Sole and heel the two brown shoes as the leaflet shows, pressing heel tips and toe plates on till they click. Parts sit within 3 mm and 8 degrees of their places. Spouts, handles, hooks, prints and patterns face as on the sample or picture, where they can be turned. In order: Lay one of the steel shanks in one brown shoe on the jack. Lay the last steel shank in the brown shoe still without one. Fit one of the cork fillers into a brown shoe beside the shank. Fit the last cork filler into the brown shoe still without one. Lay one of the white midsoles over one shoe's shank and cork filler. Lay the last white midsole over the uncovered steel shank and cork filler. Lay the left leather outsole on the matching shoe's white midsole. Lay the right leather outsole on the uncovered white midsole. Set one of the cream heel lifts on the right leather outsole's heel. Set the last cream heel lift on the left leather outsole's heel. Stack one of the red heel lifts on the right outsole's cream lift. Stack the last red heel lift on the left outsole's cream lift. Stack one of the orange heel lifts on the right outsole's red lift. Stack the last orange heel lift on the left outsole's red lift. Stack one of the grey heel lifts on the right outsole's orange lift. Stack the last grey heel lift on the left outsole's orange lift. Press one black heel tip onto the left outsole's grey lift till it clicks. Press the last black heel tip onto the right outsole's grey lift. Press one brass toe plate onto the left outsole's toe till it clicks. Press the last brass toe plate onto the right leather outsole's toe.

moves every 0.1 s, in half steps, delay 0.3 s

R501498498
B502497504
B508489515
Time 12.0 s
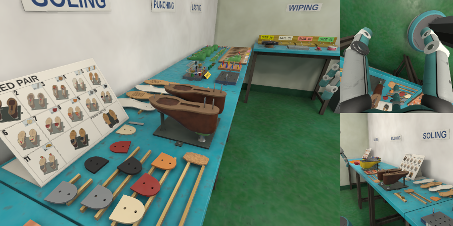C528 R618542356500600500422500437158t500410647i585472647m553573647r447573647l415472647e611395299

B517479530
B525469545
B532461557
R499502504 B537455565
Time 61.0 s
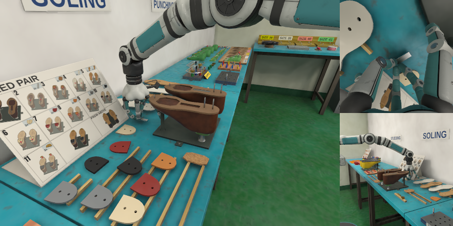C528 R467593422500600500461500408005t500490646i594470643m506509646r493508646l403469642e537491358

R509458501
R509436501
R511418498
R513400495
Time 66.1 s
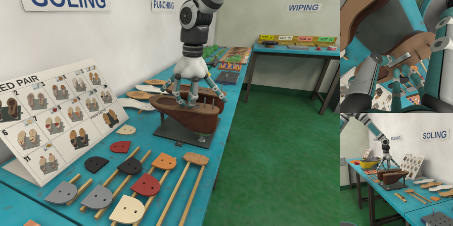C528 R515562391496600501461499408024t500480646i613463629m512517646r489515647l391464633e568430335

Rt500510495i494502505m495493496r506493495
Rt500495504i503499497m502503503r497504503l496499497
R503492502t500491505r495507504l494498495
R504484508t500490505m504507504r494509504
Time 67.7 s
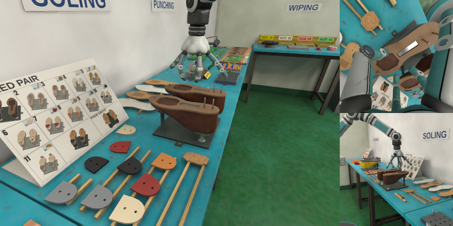C528 R524552433498600500456499410065t500459647i613463629m524533646r476533646l387463629e570442354

R515574565501502498500
R515586555
R510588544
R507578535503502500500
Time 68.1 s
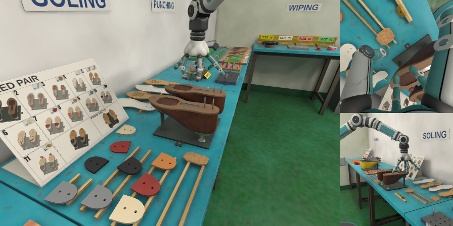C528 R528560453499600500453499412066t500459647i613463629m524533646r476533646l387463629e569458368

R505554521
R503530510
R502512504
hold
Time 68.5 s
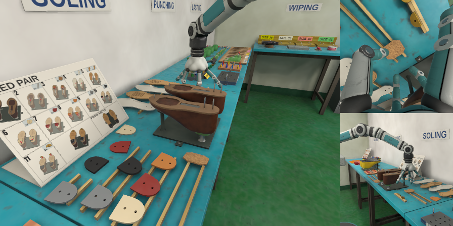C528 R531579463500600500453499412066t500459647i613463629m524533646r476533646l387463629e568477377

hold
hold
hold
hold
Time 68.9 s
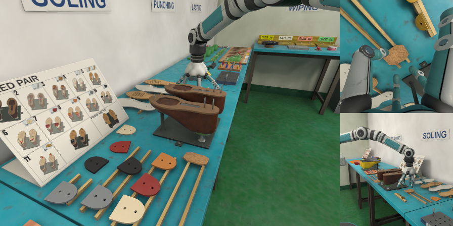C528 R531583465500600500452500412066t500459647i613463629m524533646r476533646l387463629e568482378

hold
R501496496
hold
hold
R500498497
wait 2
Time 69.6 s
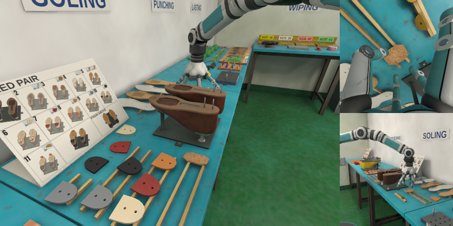C528 R531583465500600500452500412066t500459647i613463629m524533646r476533646l387463629e568481378

R501504498
R501514498500502500500
R500526497
R500534497500502500500
R500534497500502500500
R501526498500502500500
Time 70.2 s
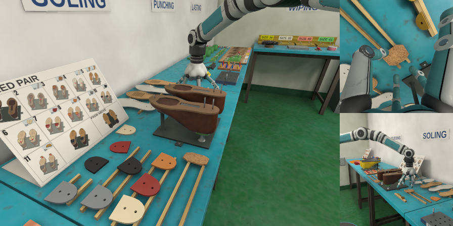C528 R531585465500600500452500412066t500459647i613463629m524533646r476533646l387463629e568482378

R501514498
R501506498
hold
hold
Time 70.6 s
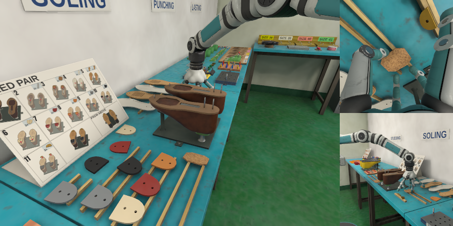C528 R531592465500600500450500413066t500459647i613463629m524533646r476533646l387463629e567488379

Rt500502500m499499500r500499500
Rt500505500m497496500r502496500
hold
Rt500505500m497496500r503497500
Rt500505500m497496500r503497500
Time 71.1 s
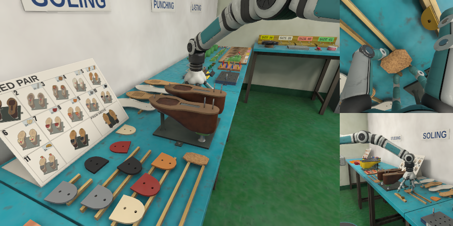C528 R531593465500600500450500413066t500459647i613463629m524533646r476533646l387463629e567489379

Rt500499500m499500500r503497500
Rt500503499i500500501m499498499r501499500
Rt500505498i497501503m498496499r501497499l503501503
Ri495502505m498497499r501498499l505502505
Rt500505499i494502505m498497499r502497499l506502505
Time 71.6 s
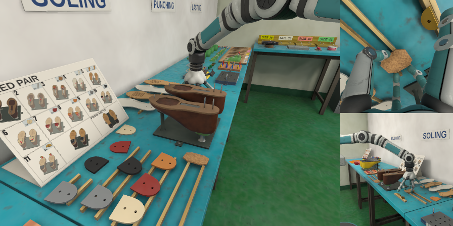C528 R531593465500600500450500413057t500463647i613463629m522530647r479529647l387463629e567489379

Ri494502505m498498499l505502504
R501498496i494502505l504501503
R501498496t500502499i494502505l505502504
Ri494502504l506502504
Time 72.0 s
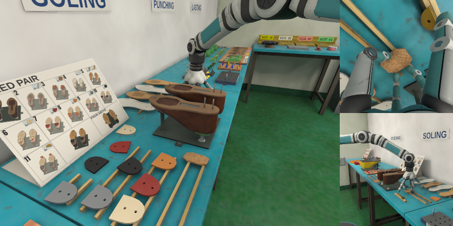C528 R531593465500600500450500413050t500468646i608465634m520527646r480528646l393465634e567489379

R501496498i497501502
R501494498
R501492498i498501501l503501502
R501488498
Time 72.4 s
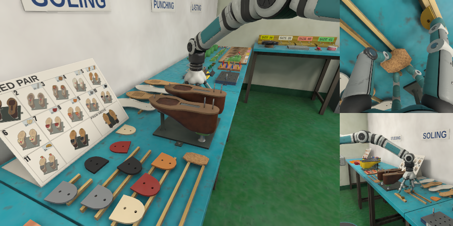C528 R531593465500600500450500413050t500469646i602467638m520527646r480527646l397467638e567488379

R501486498
R500486497i499500501
R501486496
hold
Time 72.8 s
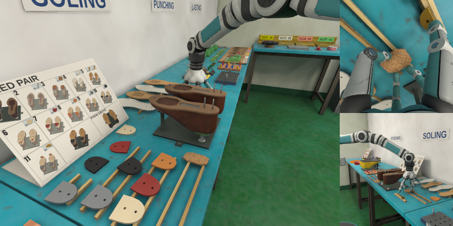C528 R531591465500600500450500413050t500469645i598468640m519527646r480527646l402468641e568488379

hold
hold
R500492497i500500499
R499484494
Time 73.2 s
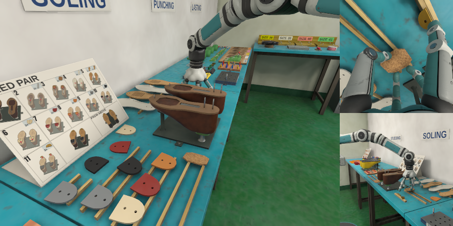C528 R531590465500600500450500413050t500469645i598468641m519527646r480527646l403468641e568486379

R497468490
R494454484
R491436479500498500500
R487422474i500500501
R485408470500498500500
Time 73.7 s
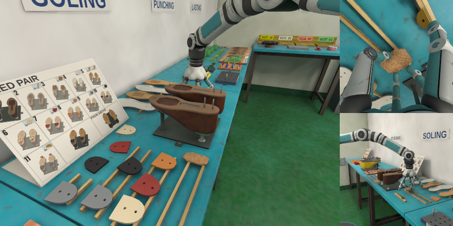C528 R530587464500600500450500413050t500469645i597468640m519527646r480527646l403468641e568483378

R484404464500496500500
R480412456500496500500
R476428451498496499500
R472452443498494499500i501500499
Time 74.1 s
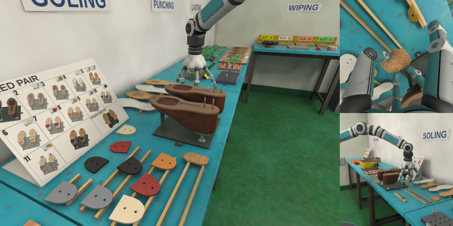C528 R528574460500600500451500413050t500469645i598468640m519527646r480527646l403468641e567470373

R466474437500494500500
R464494433500494500500i500500499
R466508434499494502500i499500500
R473516444
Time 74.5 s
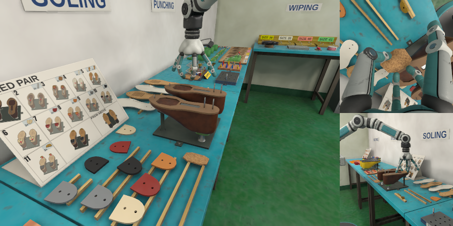C528 R523557451500600500454500411050t500469645i598468641m519527646r480527646l403468641e567456365

R480516456500496500500
R486510471
R493504483
R497500493
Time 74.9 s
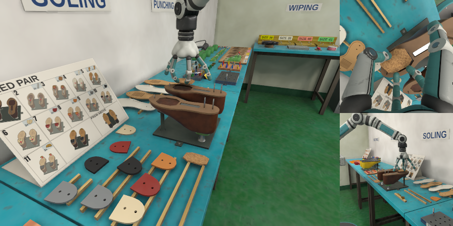C528 R515557436500600500458500409050t500469645i597468641m519527646r480527646l403468641e564450358

hold
R501500498
hold
hold
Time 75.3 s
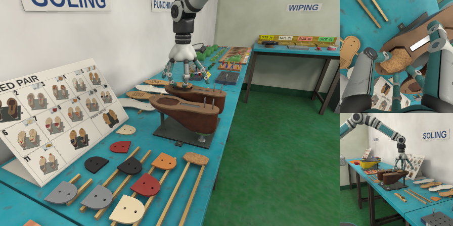C528 R513559432500600500459500409050t500469645i597468641m519527646r480527646l403468641e563449357

hold
hold
hold
R503498500
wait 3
R501502498
R501506498
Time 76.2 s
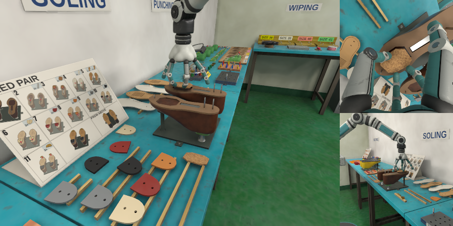C528 R513559432500600500459500409050t500469645i597468641m519527646r480527646l403468641e563449357

R501510498
R502510497
R502508497
hold
R503500500
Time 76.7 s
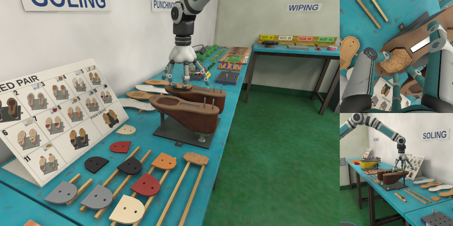C528 R513561432500600500459500409050t500469645i597468641m519527646r480527646l403468641e563449357

hold
hold
hold
Rt500501500i502500499l499499499
Rt500499500i507498496m500499500r500501500l493498495
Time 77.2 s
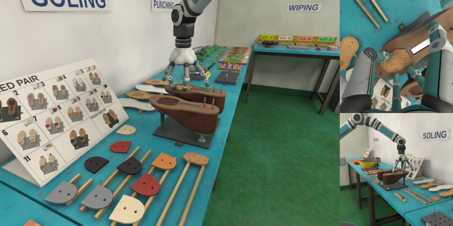C528 R513562432500600500459500409050t500469645i597468641m519528646r480527646l403468641e563450358

Rt500494501i513496491m502503501r498503501l488496491
Rt500493501i513495490m503504501r497504501l486496489
Ri509497492m504505501r496505501l491497493
Rm504504501l495498496
Rm503504501r497504501
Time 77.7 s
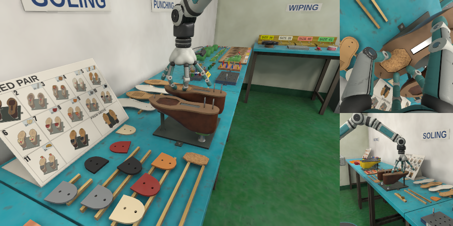C528 R513562432500600500459500409052t500466646i606466635m520528646r480528646l395466635e563450358

hold
Rm502503500
hold
hold
R500498497m501500500
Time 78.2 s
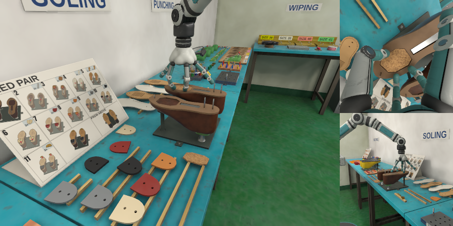C528 R513562432500600500459500409061t500462647i612464629m522531646r477531646l387463629e563450358

R500494497m499499500
R501490498m499498500
R501486498r500500499
R501488498r501499499
R501490498
Rr501499500
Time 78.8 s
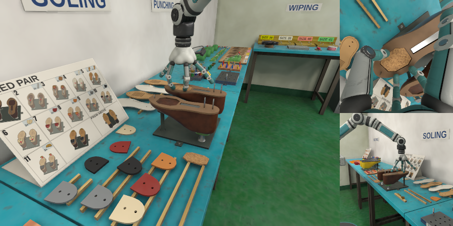C528 R513561432500600500459500409063t500462647i613463629m524532646r476533647l387463629e563450357

hold
hold
Rt500497501i499500501m501502501r499502501l501501501
Rt500485504i493502507m508512504r491512504l507503506
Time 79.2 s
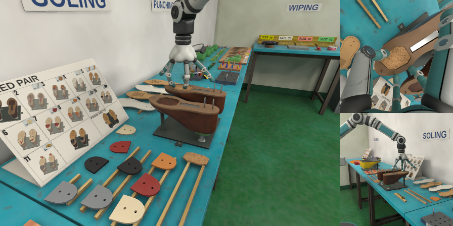C528 R513559432500600500459500409062t500462647i613463629m523531646r477532646l387463629e563449357

Rt500467504i483506513m519526504r481527504l517506512
Rt500459500i476508515m525535500r474535500l523507514
Rt500465496i478507512m522530496r478530496l520506511
Rt500480496
Rt500489497
